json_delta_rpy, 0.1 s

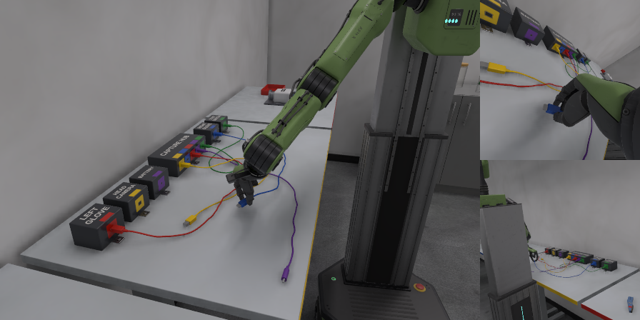R 349 -524 47, -17 8 -98, -85 -52 10, 9, tips 14 35 124, 25 59 126, 6 59 125, -10 43 55. Base. Camera 1129 -422 517, -90 -14 -41, -15 99 -1

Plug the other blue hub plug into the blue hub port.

{"arm": {"position": {"x": -2.5, "y": 3.6, "z": 3.9}, "rotation": {"roll": 0.2, "pitch": 1.5, "yaw": -3.7}, "grip": 0.00}}
